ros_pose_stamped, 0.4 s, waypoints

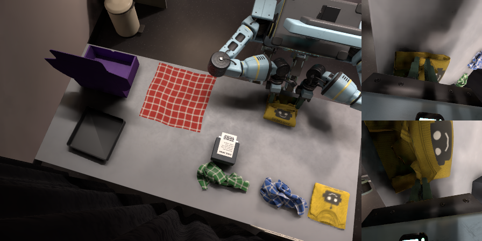R 395 -68 833, 47 12 -87, 88 2 48, 6. L 387 74 836, 48 0 -88, 88 3 48, 15. Base. Camera 1022 -335 2142, -28 -12 -95, -29 96 -4
right_pose: {position: {x: 0.3946, y: -0.0677, z: 0.8334}, orientation: {x: 0.668, y: 0.701, z: 0.212, w: 0.134}}
right_gripper: {position: 0.0062}
left_pose: {position: {x: 0.3865, y: 0.0744, z: 0.8358}, orientation: {x: 0.675, y: 0.695, z: 0.175, w: 0.177}}
left_gripper: {position: 0.0146}
base: {forward: 0.0000, left: 0.0000, turn_left: 0.000}

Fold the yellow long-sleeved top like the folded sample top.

right_pose: {position: {x: 0.3906, y: -0.0677, z: 0.8352}, orientation: {x: 0.679, y: 0.707, z: 0.174, w: 0.096}}
right_gripper: {position: 0.0281}
left_pose: {position: {x: 0.3821, y: 0.0732, z: 0.8372}, orientation: {x: 0.685, y: 0.702, z: 0.137, w: 0.138}}
left_gripper: {position: 0.0287}
